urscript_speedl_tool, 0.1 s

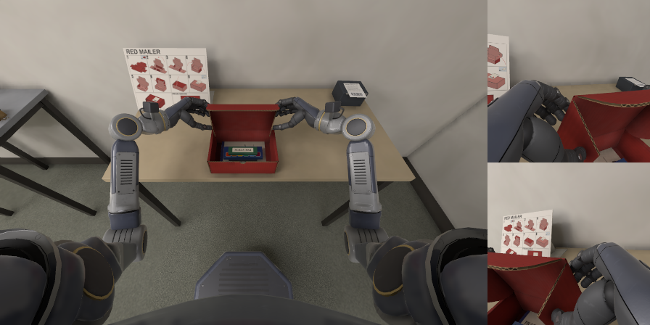R 103 383 442, -82 57 9, -9 -27 96, 45, tips 14 17 124, 21 77 125, 4 77 125, -13 77 122, -27 80 109. L -112 383 441, 81 57 10, -8 28 -96, 46, tips 14 -17 124, 21 -78 125, 4 -77 126, -13 -78 122, -27 -79 109. Base. Head 0 55. Camera 1319, 0 82 57, 100 0 0

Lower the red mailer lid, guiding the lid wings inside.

speedl(in_tool([-0.009, -0.074, 0.016, -0.36, -0.06, -0.58]), a=5) # right
rq_move(135) # right
set_thumb([0.000, 0.000, 0.000]) # right
set_index([0.000, 0.000, 0.000]) # right
set_middle([0.000, 0.000, 0.000]) # right
set_ring([0.000, 0.000, 0.000]) # right
set_little([0.000, 0.000, 0.000]) # right
speedl(in_tool([-0.006, 0.071, 0.012, 0.34, -0.05, 0.55]), a=5) # left
rq_move(134) # left
set_thumb([0.000, 0.000, 0.000]) # left
set_index([0.000, 0.000, 0.000]) # left
set_middle([0.000, 0.000, 0.000]) # left
set_ring([0.000, 0.000, 0.000]) # left
set_little([0.000, 0.000, 0.000]) # left
set_base([0.000, 0.000, 0.00])
set_head([0.00, 0.00])
